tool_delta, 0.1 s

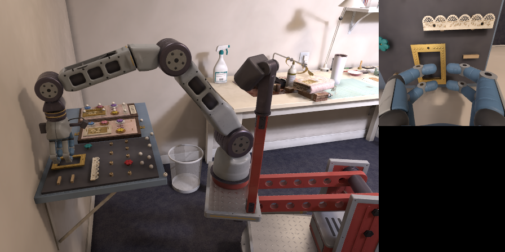R -411 515 795, -1 100 -1, 23 0 -97, 16, tips 18 -16 131, 18 16 131, -18 16 131, -18 -16 130. Base. Camera 1382, 0 44 90, 100 0 0

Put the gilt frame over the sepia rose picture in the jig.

R498505507500501500501t500500500i500500500m500500500r500500500 B500500500
